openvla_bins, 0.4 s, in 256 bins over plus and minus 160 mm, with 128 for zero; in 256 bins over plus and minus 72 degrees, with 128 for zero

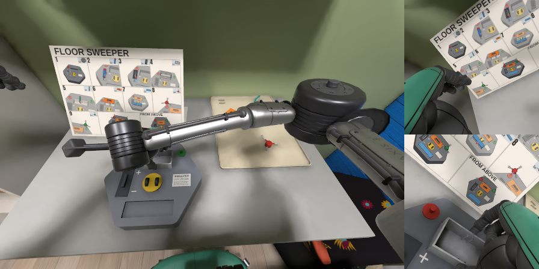R -137 65 441, -3 65 76, -6 -76 65, 29, tips 14 17 124, 15 75 125, 7 45 62, -10 43 56, -22 42 51. L -356 -55 255, -2 66 75, 13 75 -65, 96, tips 15 12 123, 21 -106 124, 4 -106 125, -13 -107 122, -28 -104 102. Base. Head -7 37. Camera 448, 2 -66 -75

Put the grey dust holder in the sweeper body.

128 128 128 128 128 128 89 128 122 128 128 133 128 128 128 128 128 128 128 128 128 128 128 128 128 128 128 128 255 128 128 128 128 128 128 128 128 128 128 128 128 128 128 128 128 128 128 128 128
